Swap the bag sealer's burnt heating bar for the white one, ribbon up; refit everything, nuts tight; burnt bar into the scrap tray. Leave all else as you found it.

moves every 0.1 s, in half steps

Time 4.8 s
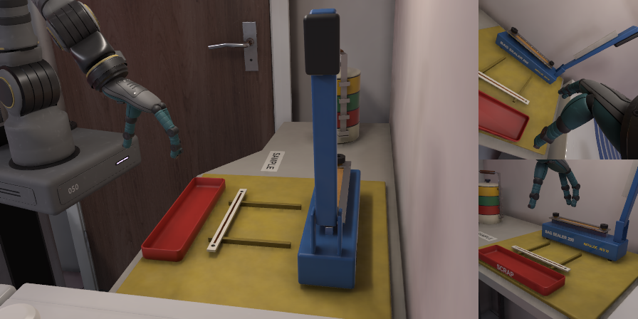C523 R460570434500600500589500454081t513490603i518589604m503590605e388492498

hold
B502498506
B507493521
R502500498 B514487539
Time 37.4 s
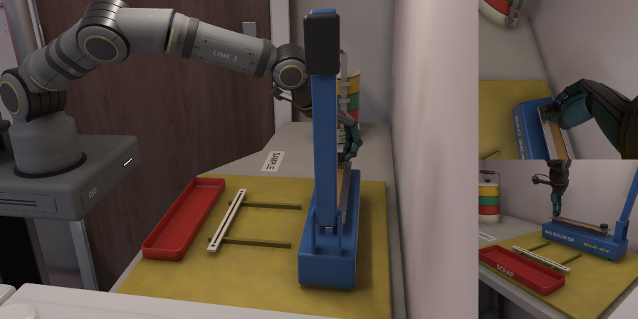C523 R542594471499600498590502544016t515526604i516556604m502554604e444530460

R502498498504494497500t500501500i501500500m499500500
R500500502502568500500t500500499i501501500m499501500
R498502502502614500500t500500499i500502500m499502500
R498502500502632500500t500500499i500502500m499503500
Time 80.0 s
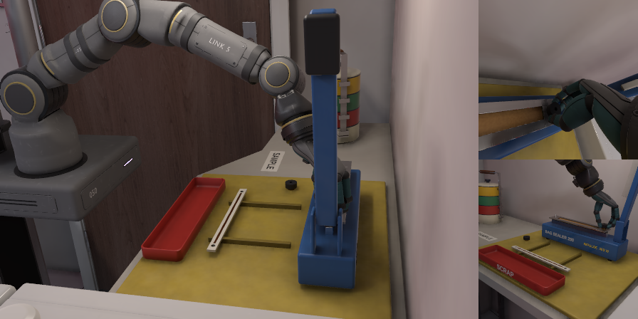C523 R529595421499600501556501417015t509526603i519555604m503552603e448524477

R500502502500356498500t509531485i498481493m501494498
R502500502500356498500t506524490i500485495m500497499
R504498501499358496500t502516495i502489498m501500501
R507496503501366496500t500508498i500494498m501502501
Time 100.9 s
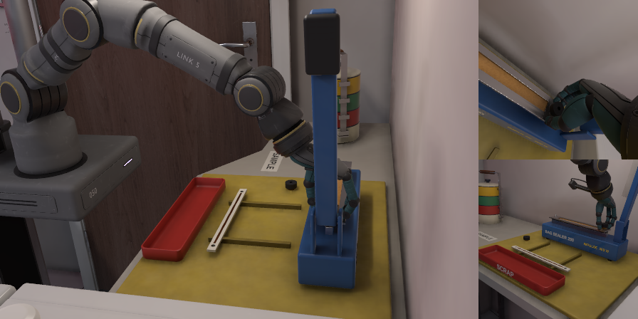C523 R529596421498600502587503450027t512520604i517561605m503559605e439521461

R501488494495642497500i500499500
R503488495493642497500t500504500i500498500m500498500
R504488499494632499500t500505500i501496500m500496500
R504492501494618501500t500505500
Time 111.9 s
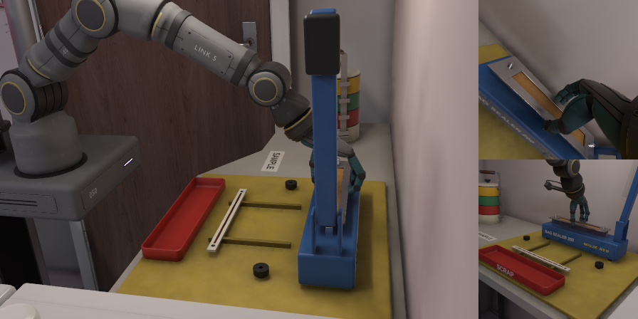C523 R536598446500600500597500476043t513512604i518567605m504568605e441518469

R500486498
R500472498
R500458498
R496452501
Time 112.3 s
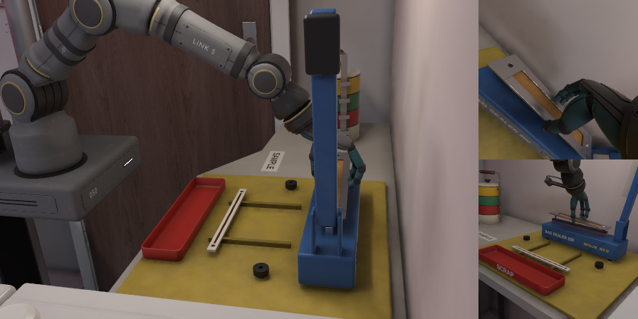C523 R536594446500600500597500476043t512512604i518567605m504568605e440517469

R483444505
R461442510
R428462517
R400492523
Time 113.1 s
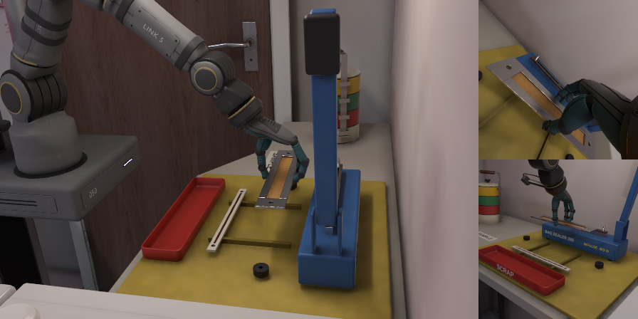C523 R511596452500600500597500476043t512512604i518567605m504568605e424502474

R465602509
R483590505
R492560501
R498534498t503521496m499492498
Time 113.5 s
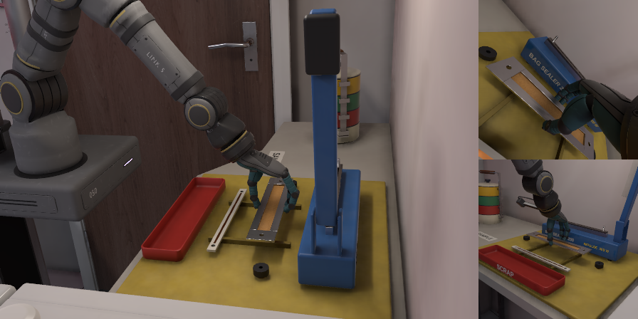C523 R508609453500600500597500476043t512512604i518567605m504568605e429506471

R500514500
hold
R500500500
hold
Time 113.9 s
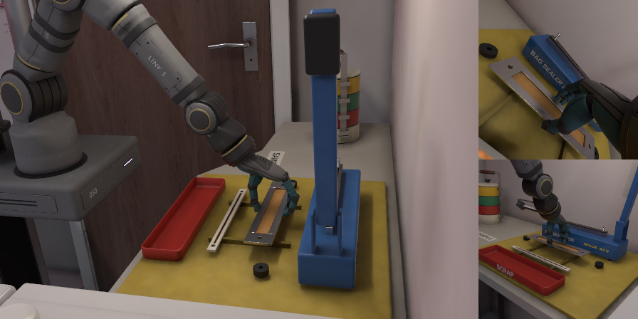C523 R508611453500600500597500476043t514512605i518567605m503567605e430507471

hold
hold
R500512498502500500500
R500522498504498499500
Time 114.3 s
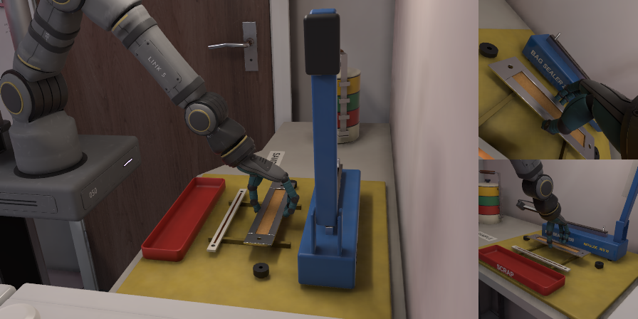C523 R508612453500600500597500476043t514512605i518567605m503567605e430507471

R500528498
R500522498t500521496
R502514498
Rt500516497i499490498m501495499
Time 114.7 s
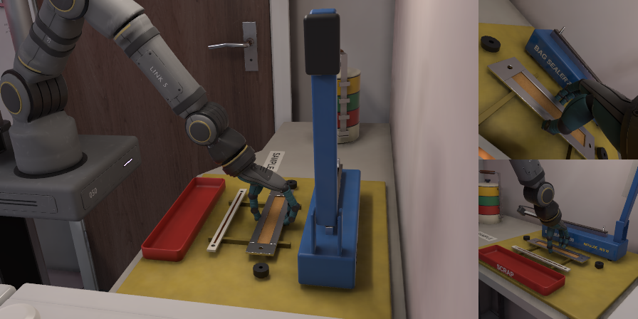C523 R508616453500600502597500477043t513512605i518567605m503567605e432510468

R500502498t500506500i500496500m500498500
Rt501499500i500501500m500501500
Rt501499500i500501500
Rt501499500i500502500m500502500
Rt500498500i500502500m500502500
Rt500494500i500506500m500506500
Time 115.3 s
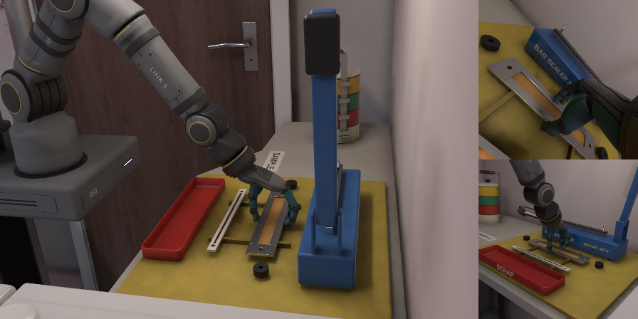C523 R508616453500600502597500477048t513509605i518570605m503570605e432510468

Ri500504500m500504500
Rt500496500
Rt500499500
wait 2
R500480500t499505500i500495500m501494500
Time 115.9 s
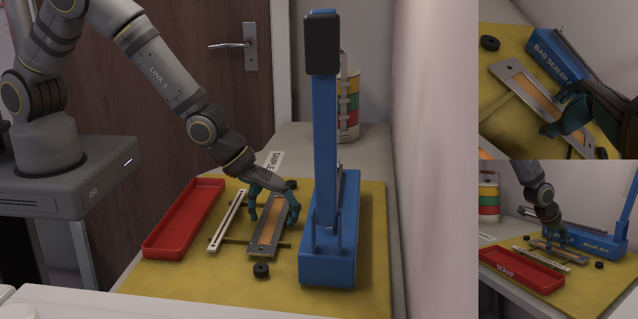C523 R508616453500600502597500477056t513505605i518573605m503573605e432510468

R502458500t499511500i500489500m501489500
R504428499t500511500i500488500m500488500
R508406497t500510500i500489500m500490500
R516388496t500503500i500494500m500495500
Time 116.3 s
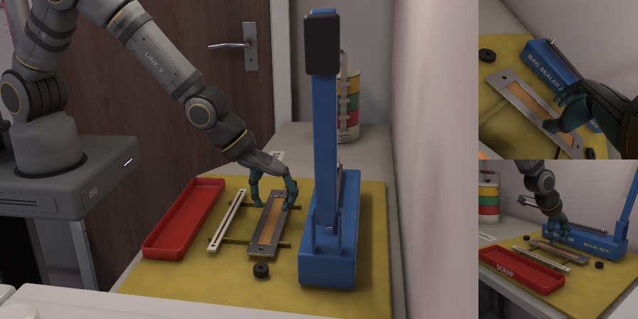C523 R508606453500600502597500477034t513515605i518562606m503562605e427505470

R525380492498500500500t500503500m500497500
R555398488t500504500
R586426481498502500500t500505499i500496499m500498499e530518495
R611460475t500502500i500499500m500499500
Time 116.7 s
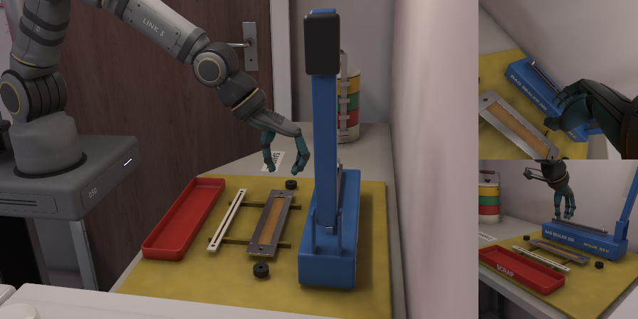C523 R516588451500600501597500477027t513519605i518558605m503559605e425503472

R619486470t500501500
R599516475i500502500
R570538483
R539540490498500498500
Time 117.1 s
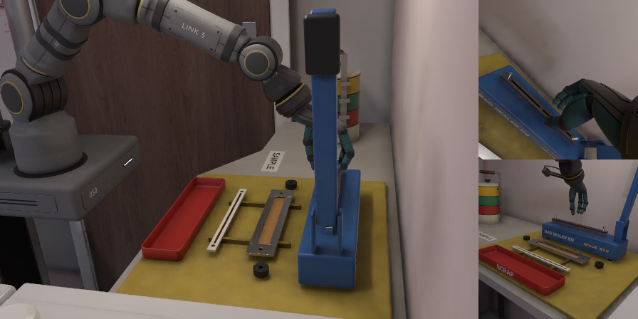C523 R534589447499600501597501476026t513520605i518558605m504558605e437514468

R516528496
R504514497
hold
hold
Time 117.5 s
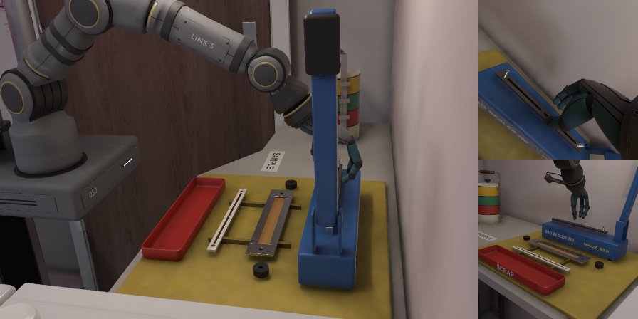C523 R536592446500600500597500476026t513520605i518559605m504558605e439516468

hold
R500500500
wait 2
R500510500
R500520500
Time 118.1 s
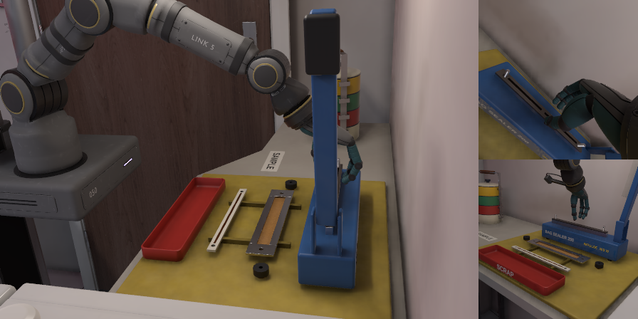C523 R536593446500600500597500476026t513520605i518559605m504558605e439516468

R500530500
R500532498
R498528498
R498520498
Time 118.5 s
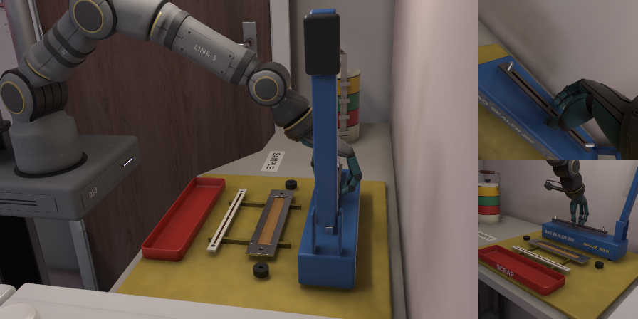C523 R536599446500600500597500476026t513520605i518559605m504558605e441518468

R500512500
hold
hold
hold
Rt500506500i500496500m500495500
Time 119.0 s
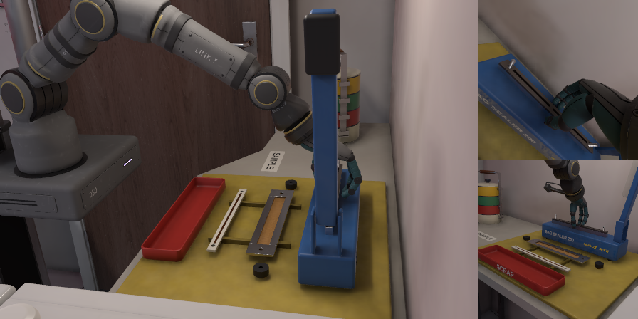C523 R536600446500600500597500476026t513520605i518559605m504558605e441519468

hold
Rt500506500i500496500m500495500
Rt500505500i500496500m500495500
Rt500505500i500496500m500495500
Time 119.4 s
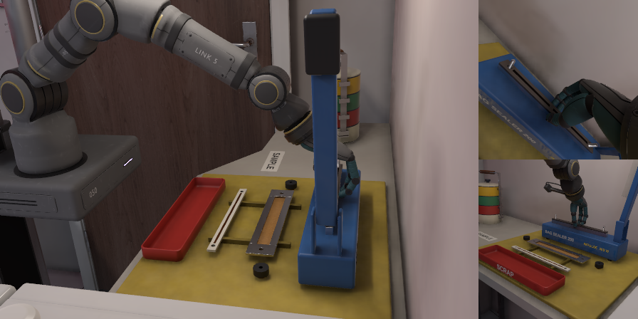C523 R536600446500600500597500476014t513526605i518554605m503553606e441519468

Rt500501500i500496500m500499500
Rt500500499i500495500
Rt500505499i500499500m500498499
Rt501510498i499497499m500496499
Rt501510498
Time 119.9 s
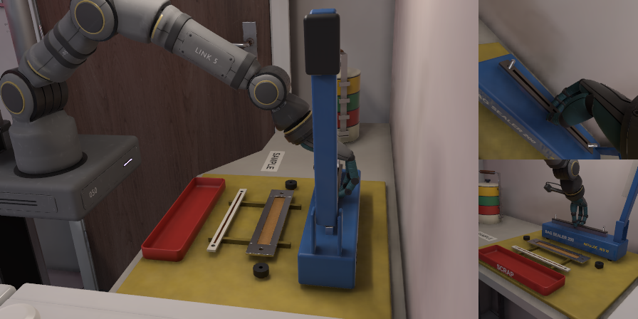C523 R536600446500600500597500476012t513527605i518552606m503552606e441519468

Rm500496499
Ri500496498
Rm500495498
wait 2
R500484498
R500470498
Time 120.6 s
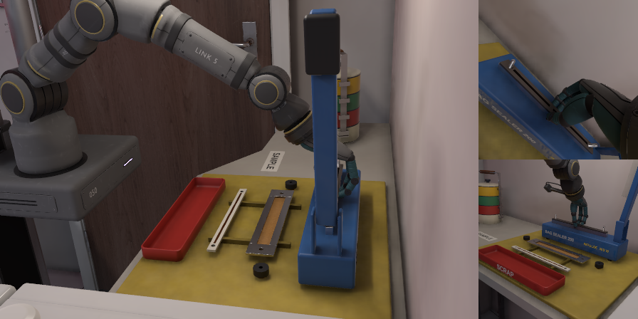C523 R536599446500600500597500476012t513527605i518552605m503552606e441519468

R500458500
R498454500
R496444501500500502500
R488436500501500504500
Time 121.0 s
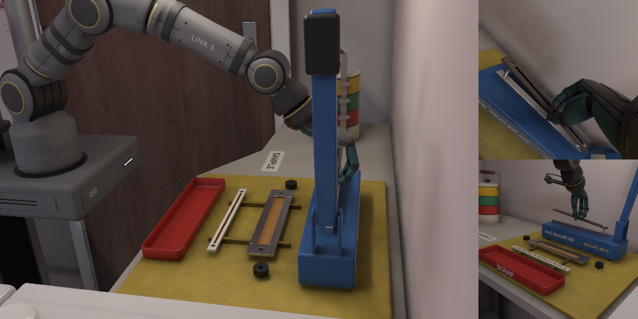C523 R536592446500600500597500476012t513527605i518552605m503552606e439516468

R452452505503500506500
R415478511503500506500
R383504516503500508500t499509497i500496499
R372518520501500508500
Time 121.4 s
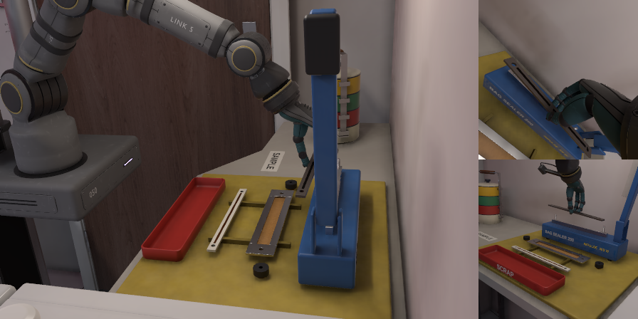C523 R524586448497600501597503476012t513527605i518552605m503551606e430507470

R368526522501500508500
R368532524501500508500
R368534526502500510500
R371536528503500510500
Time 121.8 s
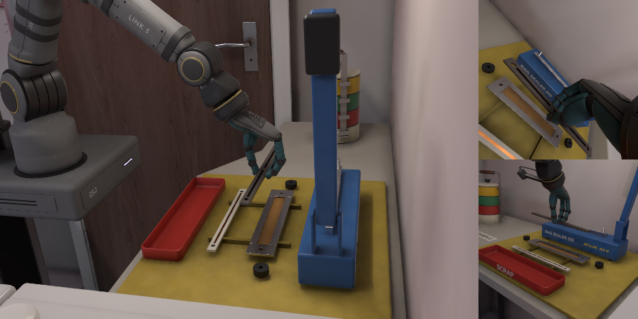C523 R502591452493600502597507476012t513527605i518552605m503551606e417499474

R371536530503502510500
R371538528503502510500
R371538530502500510500
R375538527502500510500
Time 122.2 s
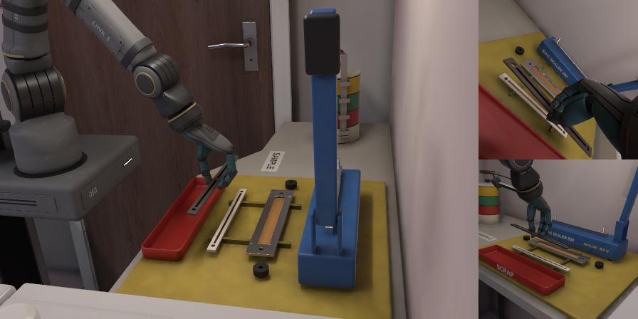C523 R480598458488599503596512475012t513527605i518552605m503551606e406494480

R396544522
R424548516
R457540509501500504500
R480526503
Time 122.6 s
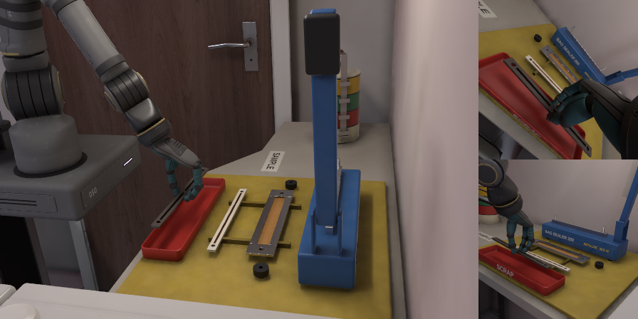C523 R465605461485599503596515475012t513527605i518552605m503551606e402493482

R494514501
hold
hold
hold
hold
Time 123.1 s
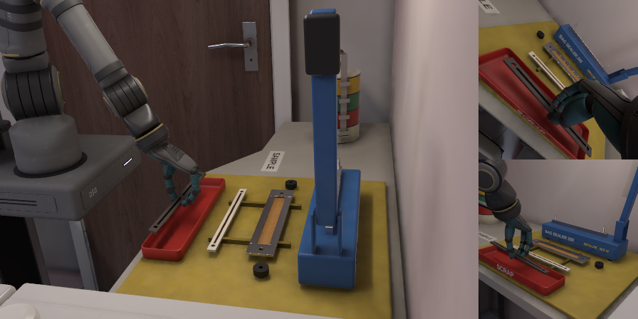C523 R464607462485599503596516475012t513527605i518552605m503551606e403493480

R500514498
R499526496502498500500
R499538496
R501540496
